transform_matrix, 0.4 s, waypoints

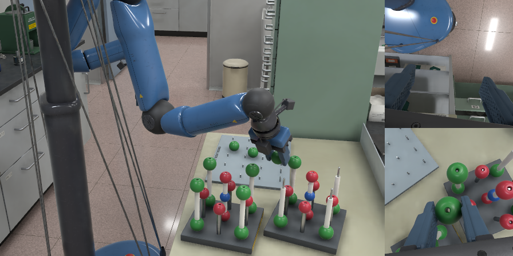R 422 -463 194, 44 30 -84, 56 -83 0, 37. L 196 216 148, 0 0 -100, 54 84 0, 94. Base. Camera -114 -1432 761, 27 87 -41, 96 -29 0
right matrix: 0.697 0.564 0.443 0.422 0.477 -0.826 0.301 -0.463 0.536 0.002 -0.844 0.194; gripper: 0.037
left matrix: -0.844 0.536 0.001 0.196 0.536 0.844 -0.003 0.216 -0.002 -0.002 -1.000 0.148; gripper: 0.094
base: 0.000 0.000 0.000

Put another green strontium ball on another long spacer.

right matrix: 0.708 0.551 0.442 0.407 0.467 -0.834 0.293 -0.529 0.530 -0.001 -0.848 0.203; gripper: 0.031
